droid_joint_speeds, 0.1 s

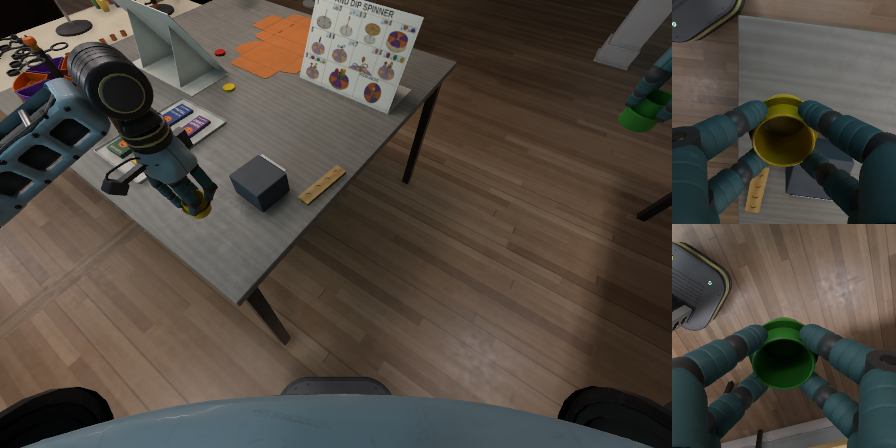R joints 120 67 -93 84 100 -115 74, 455 -420 441, 0 0 -100, 57 -82 0, 20, tips 19 -18 131, 19 18 131, -19 18 131, -19 -18 131. L joints 58 57 -50 112 79 -107 -73, 442 259 251, 0 0 -100, 50 87 0, 19, tips 19 16 130, 19 -18 131, -19 -18 130, -19 18 130. Torso joints 742. Base. Head 0 57. Camera 122 -3 659, 54 0 -84, 0 -100 0

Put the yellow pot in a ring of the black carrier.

[0.00, 0.00, 0.00, -0.01, 0.00, 0.00, -0.01, 0.96, 0.000, 0.000, 0.000, 0.000, 0.000, 0.000, 0.000, 0.000, 0.000, 0.000, 0.000, 0.000, 0.00, -0.01, 0.00, 0.00, 0.00, -0.01, 0.01, 0.97, 0.000, 0.000, 0.000, 0.000, 0.000, 0.000, 0.000, 0.000, 0.000, 0.000, 0.000, 0.000, 0.000, 0.017, 0.243, 0.04, 0.00, 0.00]
